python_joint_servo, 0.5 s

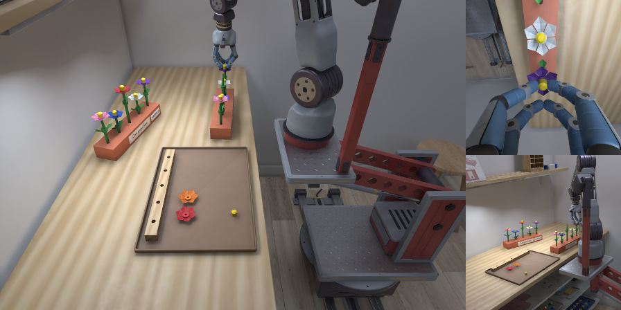R joints 46 11 122 -11 41 -35, 593 -349 171, -1 -17 -98, 100 -5 0, 11, tips 18 -14 146, 18 14 147, -18 6 147, -18 -7 146. Torso joints 358. Base. Camera 576 927 658, -1 -80 -60, -100 1 1
arm.servo_j([0.802, 0.198, 2.123, -0.198, 0.713, -0.608])
arm.gripper.move(0.011)
arm.move_thumb(0.018, -0.014, 0.146)
arm.move_index(0.018, 0.014, 0.147)
arm.move_middle(-0.018, 0.006, 0.147)
arm.move_ring(-0.018, -0.007, 0.146)
torso.move(0.358)
base.move(0.000, 0.000, 0.000)

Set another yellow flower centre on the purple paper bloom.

arm.servo_j([0.802, 0.200, 2.125, -0.199, 0.709, -0.606])
arm.gripper.move(0.016)
arm.move_thumb(0.018, -0.016, 0.146)
arm.move_index(0.018, 0.016, 0.147)
arm.move_middle(-0.018, 0.009, 0.147)
arm.move_ring(-0.018, -0.009, 0.147)
